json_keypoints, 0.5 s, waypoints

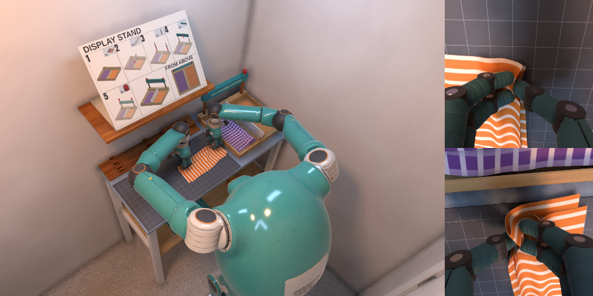R 542 -126 22, -2 -1 -100, -99 -14 2, 0, tips 0 -8 142, 12 8 144, -12 7 144. L 512 61 22, -2 -1 -100, 99 13 -2, 0, tips 0 2 144, 12 -13 144, -12 -11 146. Base. Camera -299 478 1270, 50 -39 -77, -53 -84 8
{"right": {"points": [545.1, -125.2, 142.3, 552.1, -124.9, 22.1, 532.3, -127.6, 22.6], "thumb": [0.0, -8.0, 142.3], "index": [11.5, 8.3, 144.5], "middle": [-11.5, 7.0, 143.9]}, "left": {"points": [514.8, 61.7, 142.4, 522.4, 62.0, 22.2, 502.5, 59.5, 22.6], "thumb": [0.0, 2.3, 144.3], "index": [11.5, -13.0, 144.2], "middle": [-11.5, -11.2, 145.6]}, "base": [0.0, 0.0, 0.000]}

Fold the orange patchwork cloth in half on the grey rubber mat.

{"right": {"points": [542.3, -126.0, 157.2, 548.7, -126.1, 36.9, 528.9, -128.9, 37.5], "thumb": [0.0, 4.0, 137.3], "index": [11.5, -2.6, 140.6], "middle": [-11.5, -1.9, 140.1]}, "left": {"points": [509.4, 60.1, 157.7, 519.1, 61.5, 37.7, 499.2, 58.9, 37.8], "thumb": [0.0, -14.2, 134.6], "index": [11.5, -5.2, 141.0], "middle": [-11.5, 2.1, 140.2]}, "base": [0.0, -0.1, 0.000]}
